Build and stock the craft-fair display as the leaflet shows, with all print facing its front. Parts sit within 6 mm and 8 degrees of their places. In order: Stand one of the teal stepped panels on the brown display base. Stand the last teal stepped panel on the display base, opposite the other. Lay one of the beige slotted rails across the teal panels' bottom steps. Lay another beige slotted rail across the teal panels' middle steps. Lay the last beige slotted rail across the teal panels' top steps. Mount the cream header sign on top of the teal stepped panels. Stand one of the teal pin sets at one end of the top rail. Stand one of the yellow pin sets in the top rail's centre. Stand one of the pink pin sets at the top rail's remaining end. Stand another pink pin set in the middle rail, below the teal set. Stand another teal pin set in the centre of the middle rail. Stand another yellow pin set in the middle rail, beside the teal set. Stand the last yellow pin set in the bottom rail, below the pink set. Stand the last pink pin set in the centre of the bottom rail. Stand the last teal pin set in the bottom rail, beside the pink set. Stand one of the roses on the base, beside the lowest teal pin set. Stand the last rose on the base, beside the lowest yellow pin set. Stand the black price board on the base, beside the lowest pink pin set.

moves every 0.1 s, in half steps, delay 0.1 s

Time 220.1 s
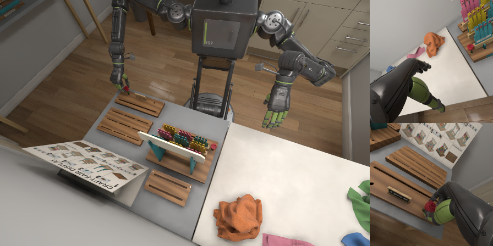C563 R408701409516599494463500407012t515527624i515565625m506544572r490541564l479539558e421613497 L584661340500600500521500598096t515512623i521394624m504394625r487393622l472396602e652652386

Rm500500497r500500497
Rm500500497l500500498
Ri501490497m500500497r500500497l500500498
Rt501510497m500500497l500500498
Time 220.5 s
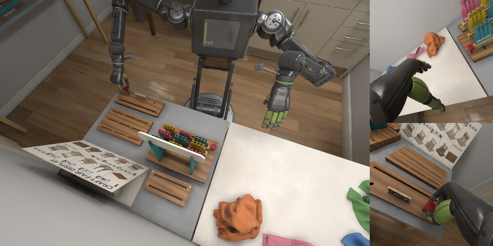C563 R408701409516599494463500407011t515528624i516565625m506544568r490541560l479539555e421613497 L584661340500600500521500598096t515512623i521394624m504394625r487393622l472396602e652652386

R502498499m500500497r500501497l500501498
R503498498
R503498498t501510498m500500497l500501498
Rr499501498
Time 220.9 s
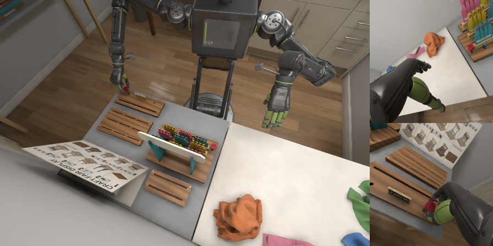C563 R408701409516599494463500407011t515528624i516565625m506544565r490541558l479540553e421613497 L584661340500600500521500598096t515512623i521394624m504394625r487393622l472396602e652652386

hold
hold
R503480501m500501499r500501499l500501499
R503460498
R513454490
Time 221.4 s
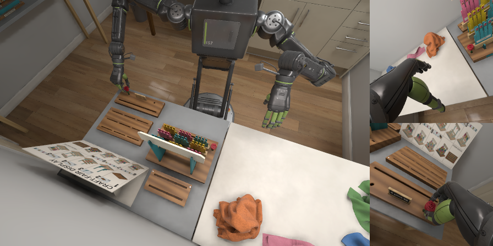C563 R409701409516599494463500407011t515528624i516565625m506544563r490542556l478540551e421612498 L584661340500600500521499598096t515512623i521394624m504394625r487393622l472396602e652652386

R526456474
R545460451
R563466430e477528470
R569476422499500498500e469540451
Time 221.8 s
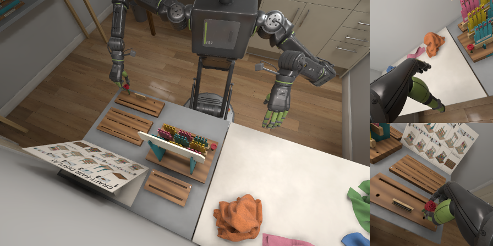C563 R414691403515599494463500407012t515528624i516565625m506545562r490543556l478541550e421612497 L584661340500600500521500598096t515512623i521394624m504394625r487393622l472396602e652652386

R572482418e466542434
R573488420
R573490420
R573492420
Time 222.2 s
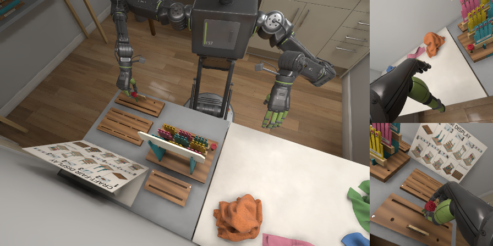C563 R429687385516599494463500407012t515528624i516565625m506545562r490543556l478541550e414621484 L584661340500600500521499598096t515512623i521394624m504394625r487393622l472396602e651652386

R574494419
R573498420
R573500420
R573502420e510534388
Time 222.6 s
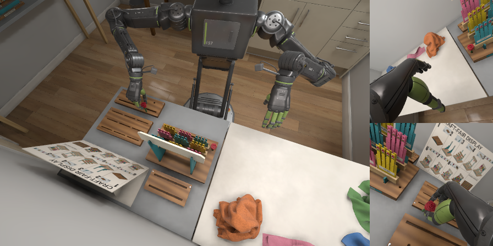C563 R445686367516599494463500407012t515528624i516565625m506545562r490543556l478541550e410632461 L584661340500600500521499598096t515512623i521394624m504394625r487393622l472396602e651652386

R572504422
R570510426
R563518435499500498500
R540526459
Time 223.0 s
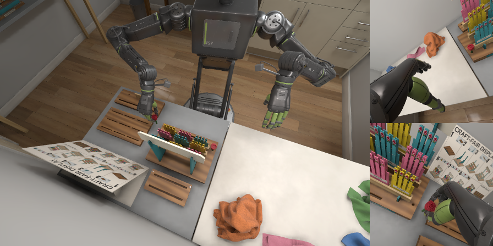C563 R461688349516599494463500407012t515528624i516565625m506545562r490543556l478541550e415639436 L584662340500600501521499598096t515512623i521394624m504394625r487393622l472396602e652652386

R517528482
R503518498
hold
R499498503
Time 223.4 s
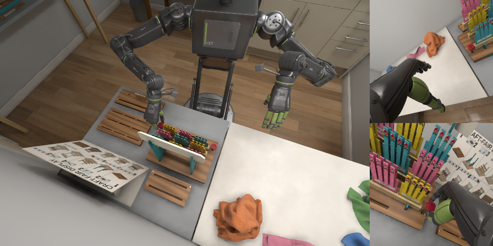C563 R467693343516598494463500407012t515528624i516565625m506545562r490543556l478541550e418643429 L584662340500600501521499598096t515512623i521394624m504394625r487393622l472396602e652652386

Rt502511497
hold
R498502501503500501500
R495504503504500500500
